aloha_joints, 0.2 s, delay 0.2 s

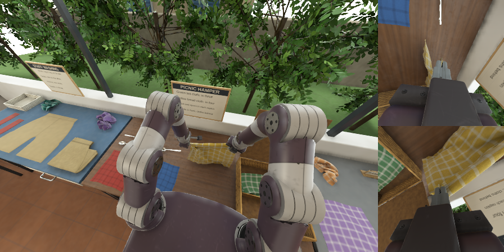R joints -9 32 5 120 -2 1 -151, 483 -122 299, 36 6 -93, 27 95 16, 3. L joints -5 28 27 108 1 -5 94, 477 154 249, 36 -3 -93, 93 1 36, 2. Torso joints 882. Base. Head 15 48. Camera 19 21 956, 64 17 -74, 26 -97 0
[-0.085, 0.491, 0.468, 1.894, 0.017, -0.085, 1.644, 0.03, -0.158, 0.563, 0.089, 2.099, -0.040, 0.010, -2.643, 0.03, 0.882, 0.000, 0.000, 0.000, 0.262, 0.839]

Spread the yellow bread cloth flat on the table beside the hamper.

[-0.091, 0.521, 0.543, 1.943, -0.010, -0.176, 1.675, 0.00, -0.177, 0.581, 0.160, 2.173, 0.073, -0.089, -2.737, 0.06, 0.882, 0.000, 0.000, 0.000, 0.261, 0.839]
